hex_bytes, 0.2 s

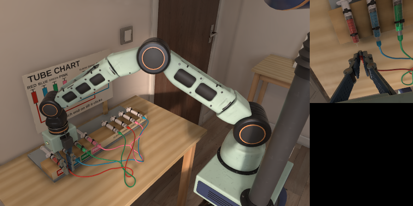R -294 702 639, 2 100 0, 64 -1 77, 10. Base. Camera 781, 2 53 85, 100 -4 0

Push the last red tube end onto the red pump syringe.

80B7FC814800800800FFF800800800
